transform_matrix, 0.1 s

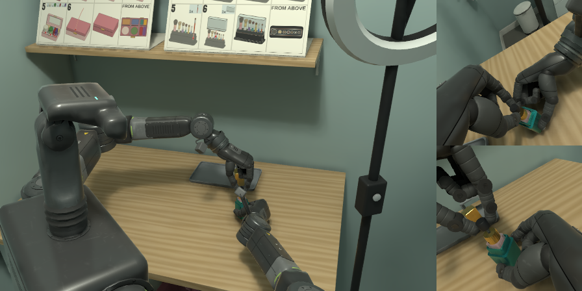R 559 197 828, 0 87 -50, 100 0 0, 16, tips 15 26 124, 15 69 125, 7 45 63, -10 43 55, -22 42 51. L 562 201 905, -3 -12 -99, -67 73 -7, 2, tips 15 -34 124, 16 -58 125, 7 -44 67, -10 -41 59, -21 -41 54. Base. Camera -54 -581 1616, 49 72 -49, 81 -59 -5
right matrix: 0.002 1.000 0.001 0.559 0.500 -0.002 0.866 0.197 0.866 -0.001 -0.500 0.828; gripper: 0.016; thumb: 0.015 0.026 0.124; index: 0.015 0.069 0.125; middle: 0.007 0.045 0.063; ring: -0.010 0.043 0.055; little: -0.022 0.042 0.051
left matrix: -0.738 -0.675 -0.025 0.562 -0.668 0.735 -0.119 0.201 0.099 -0.071 -0.993 0.905; gripper: 0.002; thumb: 0.015 -0.034 0.124; index: 0.016 -0.058 0.125; middle: 0.007 -0.044 0.067; ring: -0.010 -0.041 0.059; little: -0.021 -0.041 0.054
base: 0.000 0.000 0.000

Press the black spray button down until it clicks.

right matrix: 0.005 1.000 0.001 0.559 0.503 -0.003 0.864 0.197 0.864 -0.004 -0.503 0.826; gripper: 0.001; thumb: 0.016 0.047 0.117; index: 0.018 0.048 0.119; middle: 0.007 0.044 0.063; little: -0.022 0.041 0.051
left matrix: -0.737 -0.675 -0.028 0.562 -0.668 0.735 -0.116 0.201 0.099 -0.066 -0.993 0.899; gripper: 0.000; thumb: 0.016 -0.039 0.123; index: 0.017 -0.053 0.124; middle: 0.006 -0.044 0.066
